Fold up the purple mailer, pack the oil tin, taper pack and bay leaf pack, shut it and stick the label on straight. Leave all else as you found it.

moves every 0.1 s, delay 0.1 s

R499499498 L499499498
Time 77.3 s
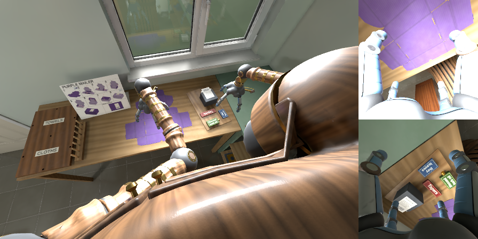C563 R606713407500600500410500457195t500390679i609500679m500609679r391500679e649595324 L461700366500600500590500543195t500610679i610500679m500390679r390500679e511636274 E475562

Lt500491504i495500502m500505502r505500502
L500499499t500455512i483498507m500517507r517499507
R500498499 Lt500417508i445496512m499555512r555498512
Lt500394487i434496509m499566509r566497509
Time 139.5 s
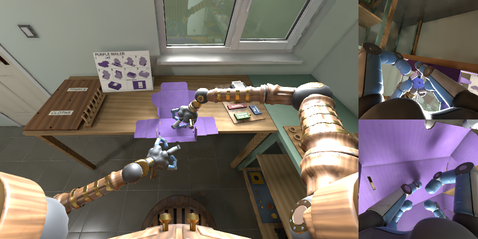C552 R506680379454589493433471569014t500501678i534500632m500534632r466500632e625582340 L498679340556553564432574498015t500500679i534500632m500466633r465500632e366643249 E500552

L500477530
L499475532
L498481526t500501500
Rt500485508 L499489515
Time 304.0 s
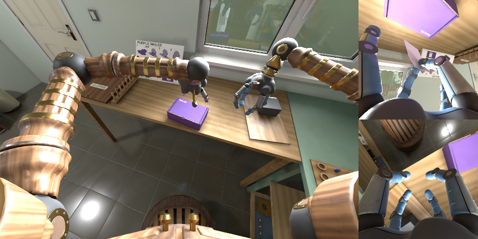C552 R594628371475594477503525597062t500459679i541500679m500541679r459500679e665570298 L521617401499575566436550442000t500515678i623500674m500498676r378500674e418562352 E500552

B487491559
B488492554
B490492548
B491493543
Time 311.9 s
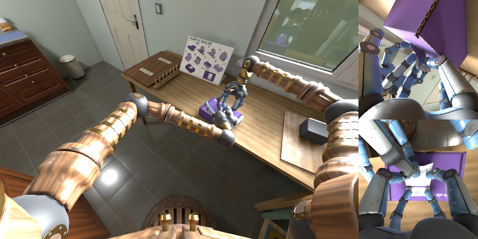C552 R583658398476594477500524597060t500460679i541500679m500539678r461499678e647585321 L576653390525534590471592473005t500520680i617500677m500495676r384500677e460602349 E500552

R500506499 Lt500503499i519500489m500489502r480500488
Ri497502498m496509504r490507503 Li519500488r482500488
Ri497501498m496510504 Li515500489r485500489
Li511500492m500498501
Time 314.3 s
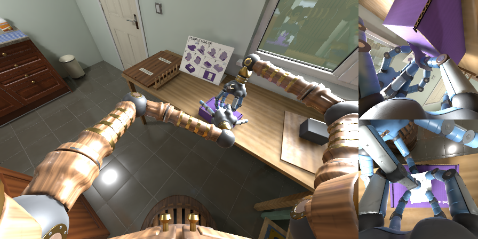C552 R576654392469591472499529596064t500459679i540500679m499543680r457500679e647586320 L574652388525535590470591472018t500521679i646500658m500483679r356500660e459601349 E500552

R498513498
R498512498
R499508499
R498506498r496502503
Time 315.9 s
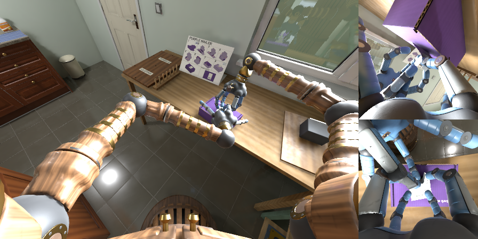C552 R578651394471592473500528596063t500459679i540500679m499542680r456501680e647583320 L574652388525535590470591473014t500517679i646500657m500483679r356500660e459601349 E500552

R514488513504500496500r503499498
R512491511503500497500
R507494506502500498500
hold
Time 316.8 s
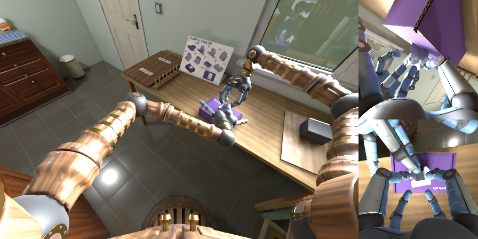C552 R584647399475594477501524597062t500459679i540500679m500541679r459500679e647578321 L574652388525535590470591472014t500517679i646500657m500483679r356500660e459601349 E500552

L500496500t500511500m500488500
L500496499t500507500
L500496499
hold
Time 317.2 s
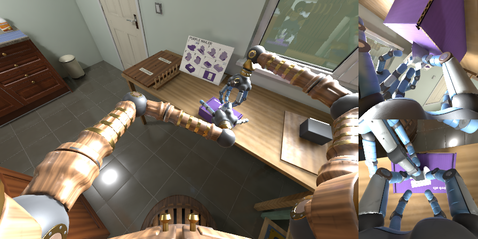C552 R584647399475594477501524597062t500459679i540500679m500541679r459500679e647578321 L574651388525535590470591472038t500529679i646500657m500471678r356500660e459601349 E500552

R499497499 L499497500
R499495499 L499496500
R499493498 L500496500
R499492498 L500497499
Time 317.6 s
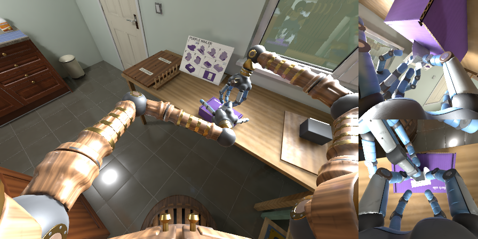C552 R584646399475594477501524597062t500459679i540500679m500541679r459500679e647578321 L575650388525535590470591472039t500529679i646500657m500470678r356500660e459600349 E500552

R499491499
R499491499 L499498499
R499492499
R499493499
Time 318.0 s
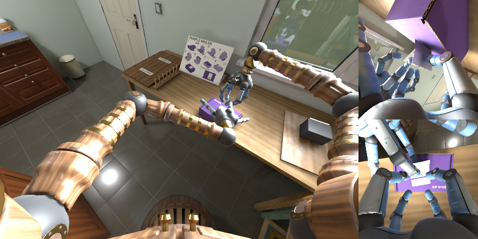C552 R584642399475594477501524597062t500459679i540500679m500541679r459500679e647576321 L575649388525535590470591472039t500529679i646500657m500470678r356500660e459600349 E500552

hold
hold
hold
R501498501 L499500499t500495500m500504500r498500498
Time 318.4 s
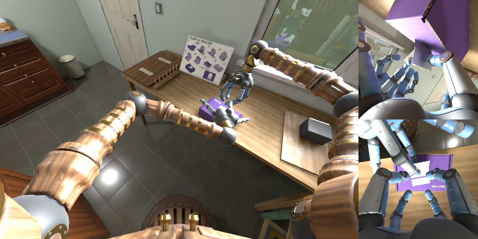C552 R584641399475594477501524597062t500459679i540500679m500541679r459500679e647576321 L575649388525535590470591472039t500529679i646500657m500470678r356500660e459600349 E500552

R505498504 L498500498
R509498509 L498501498500499499500t500495500m500504500
R512499512 L497501498499499499500t500495500m500504500
R513499513 L497501498499499499500t500495500m500504500e500500500
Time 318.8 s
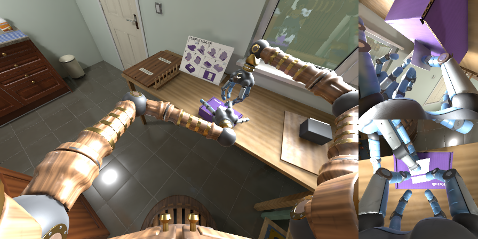C552 R587641402475594477501524597062t500459679i540500679m500541679r459500679e646576323 L575650388524536590471591472030t500524679i646500657m500474679r357500661e459601349 E500552

R512498512 L497502498499499498500t500495500m500505500
R509498508e493495508 L498502498t500495500m500505500
R506498505 L497502498499499499500t500495500m500505500
R503498502 L497502497499499499500t500495500m500505500
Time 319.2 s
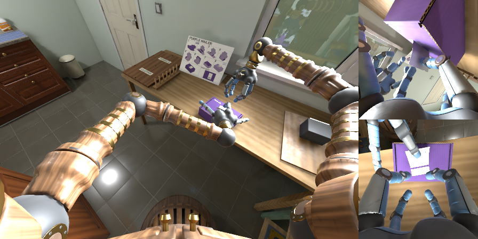C552 R592641407475594477501524597062t500459679i540500679m500541679r459500679e644574324 L574651388524536590473591470018t500517679i646500657m500480679r357500661e458602349 E500552

L497502497499499499500t500495500m500505500
L498502497t500495500m500505500
L498501498499499499500t500495500m500505500
L497501498t500494500m500506500
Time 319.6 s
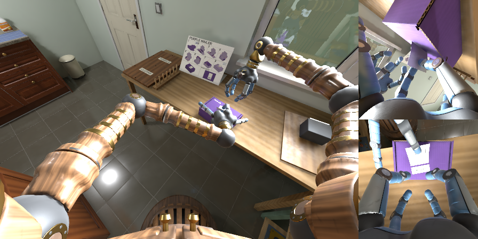C552 R593640408475594477501524597062t500459679i540500679m500541679r459500679e644574325 L573652387523538590474591468006t500511679i646500657m500485679r357500661e458603349 E500552

L497501498499500499500m500506500
L498500498500500499500m500506499
Lt500497498i499500501m500505497
L499500499t500493495i495500504m500510493r500500499
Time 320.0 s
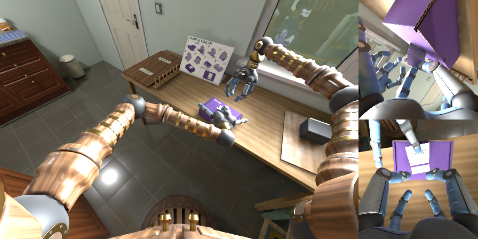C552 R593640408475594477501524597062t500459679i540500679m500541679r459500679e644574324 L572653387523538590476591467000t500508680i646500657m500490680r357500661e457604348 E500552

Lt500489493i493500506m500514490r504500503
Lt500489493i492500506m500515490r507500506
Li492500506m500514491r506500505
Li492500506r504500503
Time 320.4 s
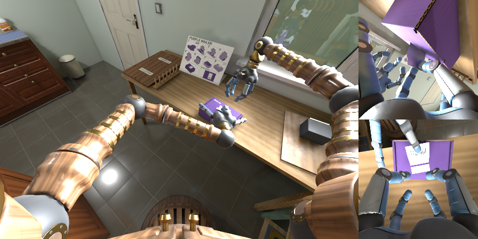C552 R593640408475594477501524597062t500459679i540500679m500541679r459500679e644574324 L572653387523538590476591467000t500507679i638500664m500491678r365500667e457604348 E500552

Li492500505r504500503
Li492500505r503500502
R499501499 Li492500505
R499509501 Li492500505m500513492
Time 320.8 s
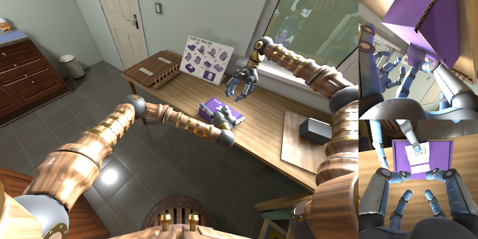C552 R593641408475594477501524597062t500459679i540500679m500541679r459500679e644574324 L572653387523538590476591467000t500506678i628500670m500491678r370500670e457604348 E500552

R499519503 Li491500505r501500500
R499531504 Li492500504r501500501
R500538505e488520508 Lr503500502
R500535504e489516507 Li496500502r504500502
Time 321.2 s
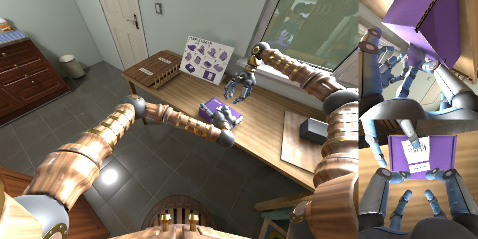C552 R593652410475594477500524597062t500459679i540500679m500541679r459500679e641581326 L572653387523538590476591467000t500506678i618500676m500491678r371500671e457604348 E500552

R500527502 Lr501500501
R499520500 Lr501500500
R499514499 L499498499r502500501
R499508499 L498495498499500500500r501500500
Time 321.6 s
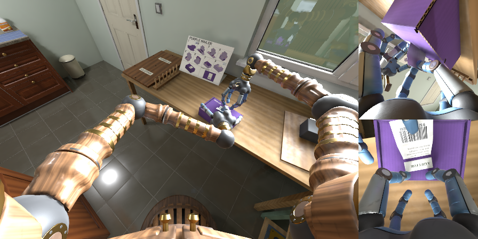C552 R593663411474594477500524597062t500459679i540499678m500541679r459500679e639586327 L572653387523538590476591468000t500506678i616500677m500491678r375500673e457604348 E500552

R499507498i501502501 L498491497r503500501
Rm500498499r501500500 L497489497499500501500e499492503
Rt500504499i495502499m500493498r506500498 L497489498498501501500t500491495r505500502
Rt500507498i490502497m500488496r511500496 L499491502499505500500r505500502
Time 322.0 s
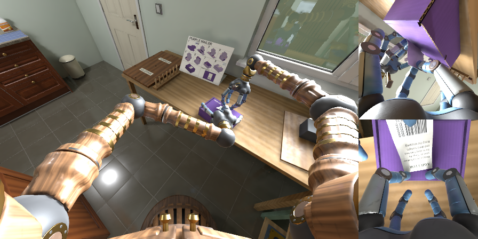C552 R594663412474594476500524597062t500459678i540498678m500541679r459500679e639586328 L572651386523539589475591466000t500506678i616500677m500491678r378500674e457602349 E500552

Rt500509497i487502496m500487495r513500495 L500494504501510499500r505500502
Ri488501496m500492497r508500497 L500495505502512499500
Rt500506498i491501498m500499500r501500500 L500495505501511499500e478490504
Rt500502500i495501500m500505502r496500502 L500497502501507499500e487492503
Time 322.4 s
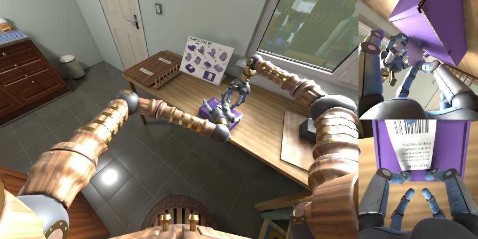C552 R593663412474593476500525597045t500463677i536499676m500527674r472500674e639586328 L573647388536539585471591471000t500506678i615500677m500491678r383500676e448598352 E500552

Rt500501501i499501501m500507503r494500503 L500499500
Rt500500501i500501501m500507502r494500502
Rt500499501i501502501m500506502r495500502
Ri502502501r496500501
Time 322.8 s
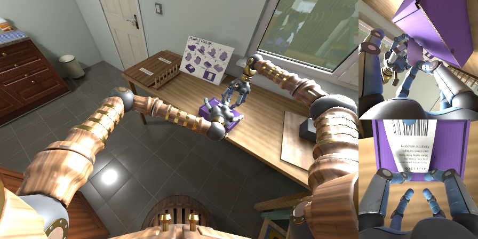C552 R593663412474593476500525597052t500463677i536498677m500534677r466500677e639586328 L573647388539538584470591473000t500506678i615500677m500491678r384500676e447597352 E500552

Rt500498501i502502502m500503501r497500501
R501501498i503502502m500502501r497500501
R501491497m500502501
R499480496e504489499
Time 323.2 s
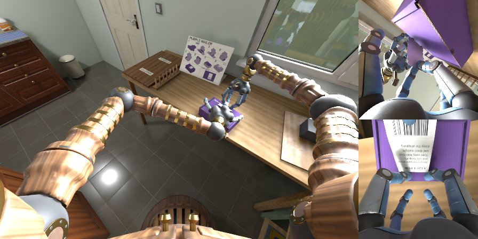C552 R594662411474594476501525597057t500461678i538498678m500538678r462500678e640585327 L573647388539538584470591472000t500506678i615500677m500491678r384500676e446597352 E500552

R497471494t500498501i503501501m500503501r498500501e504484500 L499499498
R492473488m500502500 L498502498
R485480481t500499500 L498507498
R482487477 L499510498
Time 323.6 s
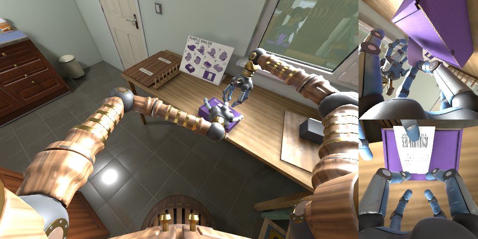C552 R592653407475594477501524597061t500459679i540500679m500540679r460500679e644580324 L573648388539538584470591472000t500506678i615500677m500491678r384500676e446598351 E500552

R482492478 L499510498
R484499481e503503497 L499510499
R486508486e500505499 L499508499
R491514491 L499505499
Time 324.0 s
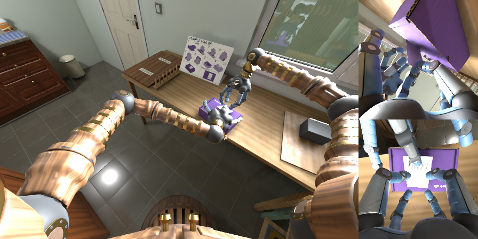C552 R584651399476594478501523597062t500459679i541500679m500540679r460500679e647581320 L573653388539538584470591472000t500506678i615500677m500491678r384500676e446601350 E500552

R495517496
R498516498
R499513498
R500509499r499500500
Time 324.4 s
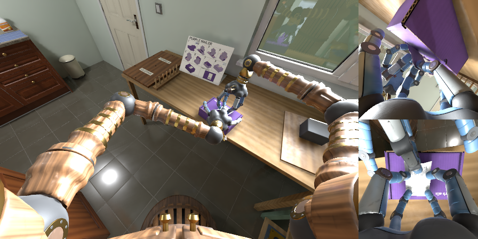C552 R582658397475594477501524597061t500459679i542500679m501540678r461500679e647585320 L573654388539538584470591472000t500506679i615500677m501491678r384500676e447601350 E500552

Ri498501500m499502501r497501501 L499498499
Rm498503502 Lm498514492r501500501
Rt500502500i497502499r496502501
Rr495502502
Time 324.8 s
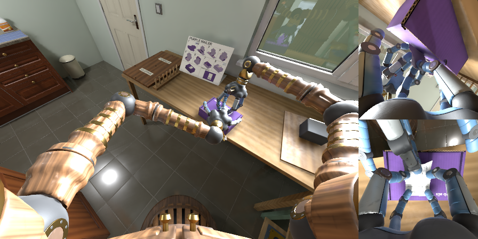C552 R583659398475594477501524597061t500458679i542498679m501538678r462498678e647586320 L573655388539538584470591472000t500506679i615500677m501491679r384500677e447601350 E500552

Ri497503499m497505502r495503502
hold
Rt500502499r494504502 L499499499500500500500
Ri497503500m496506503
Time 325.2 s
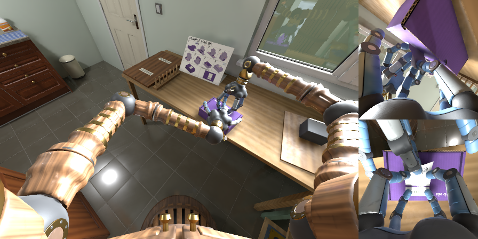C552 R583659398475594477501524597060t500458679i542499679m501538678r462498678e647586320 L573655388539538584470591472000t500506679i615500677m501490679r384500677e447601350 E500552

Rt500502500m496506503r493504503
Rt500502500m496507503
Rr493504503 Lt501494497m499509495
Rt500502499m496508503r492505503 Lt500499499m500502499
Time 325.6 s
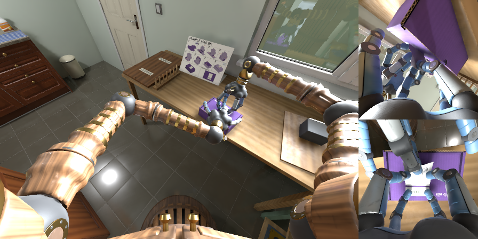C552 R583658398475594477501524597060t500459679i541500679m501539678r461499678e647586320 L573655388539539584470591472000t500506679i615500677m501490679r384500677e447601350 E500552

Ri497502499 Lt500501500m500499500
Rt500502499 Lt500502500m500498500
Rm496509503r491505503 Lt500502500m500498500
Lt500502500m500497500
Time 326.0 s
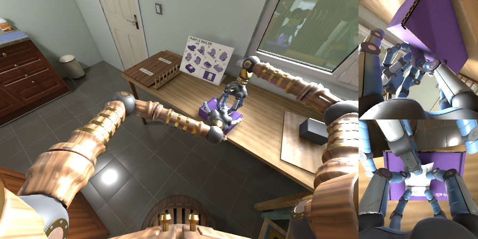C552 R583658398475594478501523597060t500460679i541500679m501539678r461499678e647586321 L573654388539538584470591472001t500509679i615500677m501489679r384500677e447601350 E500552

Lt500508499i510500495m500494500r490500495
Rm495510503r490506503 Lt500509499i517500491m499495500r483500491
Lt500508499i523500486r479500487
Lt500505500r481500487
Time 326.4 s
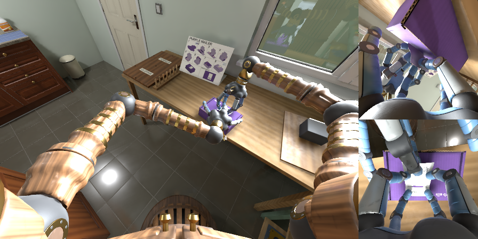C552 R583658398475594478501523597060t500460679i540500679m500539678r461499678e647586321 L573654388539538584470591472014t500517678i628500671m500484679r372500671e447601350 E500552

Rt500501500m495511504r489506504 Lt500502500i512500491r487500490
Li507500494r492500493
Ri498501499 Lt500499501i505500495
Rt500500499m495512504 Lr495500496
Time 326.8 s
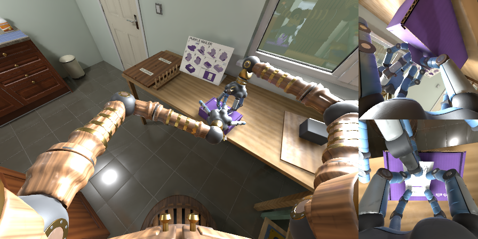C552 R583658398475594478501523597060t500460679i540501679m500539679r461499678e647586321 L573654388539538584470591472017t500520678i643500661m500483679r358500661e447601351 E500552

Rt500500499r488506503 Lt500498501i504500496r497500497
Rt500499500 Li503500497r496500496
Ri499501500r488506504 Li503500497
Rt500499501m495513504
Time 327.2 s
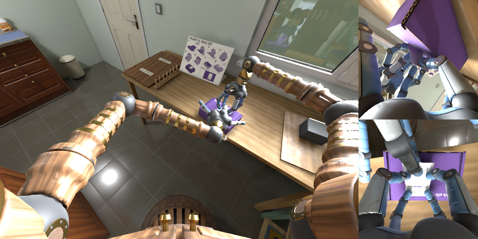C552 R583658398475594478501523597060t500460678i540500678m500539679r460500678e647586321 L573654388539538584470591472014t500517679i641500662m500483679r355500658e447601351 E500552

Rr487507504 Li503500497
L500500500i503500497
Ri500501500 Li503500497
Rm495514504 L500500500
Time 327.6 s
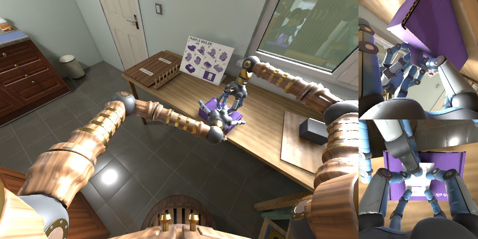C552 R583658398475594478501523597060t500460679i540500679m500539679r460500679e647586321 L573654388539538584470591472014t500517679i638500664m500483679r354500657e447601351 E500552

Ri501500500m495514503r486507504 Li505500496
Lt500500501
hold
R501500499499500501500m495514504 L500499501i505500496
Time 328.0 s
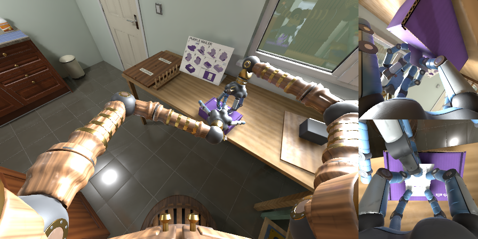C552 R583658398475594477501523597061t500460679i540500679m500540678r460500678e647585321 L573655388539538584470591472014t500517679i641500662m500483679r354500657e447601351 E500552

R500491499r485507504 L501498501t500501500i505500496
R496486496498500502500r487504503 L501497501
R490484491497500504500i503500501m499505501r493502501
R486485487496500504500m503492498r507496498 L499498499t500503501i502500498
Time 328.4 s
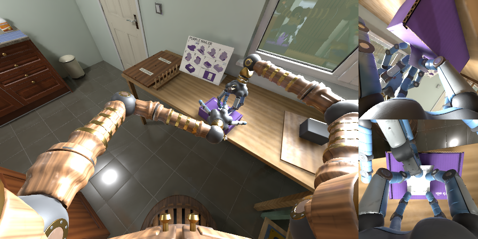C552 R581654396473593475500525597074t500460679i540501678m495553682r447506682e647585320 L573654388539539584470591472013t500516679i644500659m500483679r354500657e447601350 E500552

R485489485496500504500i501499500m504489497r511494497
R489494490m504490497r511495497
hold
Rm501497499r503499499 Lt500499500
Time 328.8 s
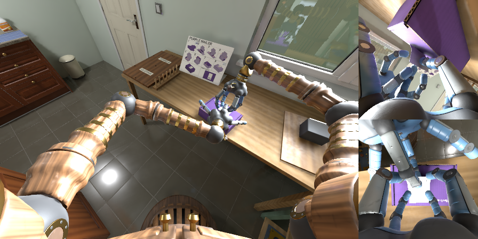C552 R577651392470591472499529596064t500459679i541500679m500543679r457501679e647585319 L574654388539538584470591472015t500518679i644500659m500483679r354500657e447601350 E500552

R499500499
Rm500499500 Lt500499499
hold
hold
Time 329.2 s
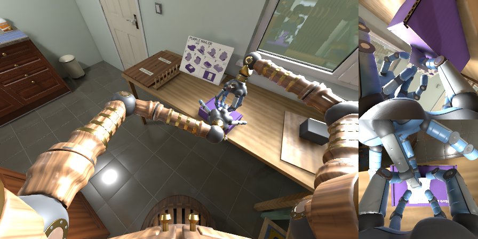C552 R577651392469591472499529596062t500459679i541500679m500541679r459500679e647586319 L574654388539538584470591472014t500517679i644500659m500483679r354500657e447601350 E500552

L499498498
hold
hold
Lt500499500
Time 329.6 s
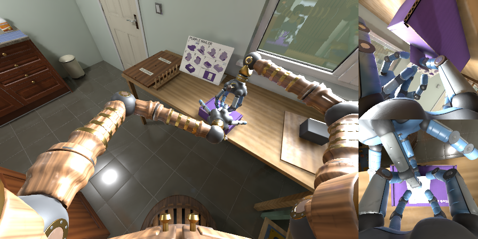C552 R577651392469591472499529596062t500460679i541500679m500541679r459500679e647586319 L574654388539538584470591472015t500517679i644500659m500483679r354500657e447601350 E500552

hold
L498499499500501499500
L497499499500503499500
L496499500500503500500
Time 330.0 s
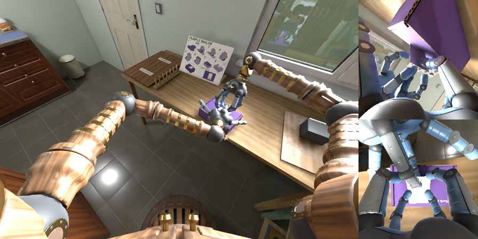C552 R577651392469591472499529596062t500460679i541500679m500541679r459500679e647586319 L573654388541538583470591472014t500517679i644500659m500483679r354500657e445601350 E500552

L497499500500503500500
L498499500
hold
hold
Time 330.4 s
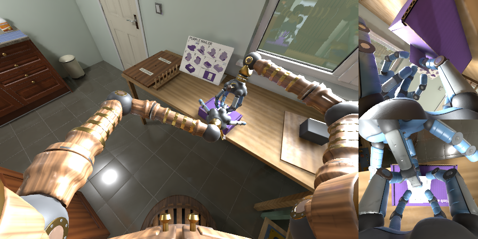C552 R577651392469591472499529596062t500460679i541500679m500541679r459500679e647586319 L573654388543538582469591473014t500517679i644500659m500483679r354500657e443600350 E500552

hold
hold
R498504499e497501503
R498510499e496502504
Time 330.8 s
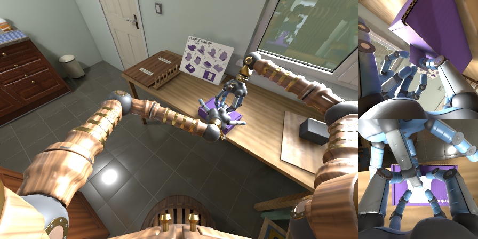C552 R577651392469591472499529596062t500460679i541500679m500541679r459500679e647586319 L573654388543538582469591473014t500516679i644500659m500483679r354500657e443600350 E500552

R498513499
R497513499
R497513498500500500500
R498512498i499503500
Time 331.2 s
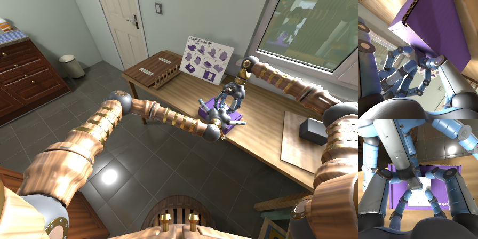C552 R576657392469591471499530596061t500459679i542498679m500540679r460499678e646588319 L573654389543539582469591473019t500521681i644500659m500483679r354500657e443600350 E500552

R498509499 Lt500493497
Rm497503501r496504502 Lt500491496
Rm496505502r495506503 Lt500490496
Rm495506503r494506504 Lt500489495
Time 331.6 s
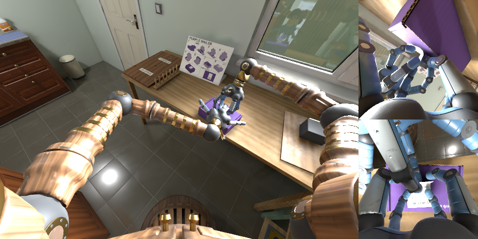C552 R575658392469591472499529596058t500459679i541500679m503537677r463496677e646589320 L573654389543539581469591473020t500523682i644500659m500483679r354500657e443600350 E500552

Rm494507503r493507504 Lt500488494
Rm494508503r492508504 Lt500488494
Rm493508503r491509503 Lt500487493
Rm493509503r490509503 Lt500487493
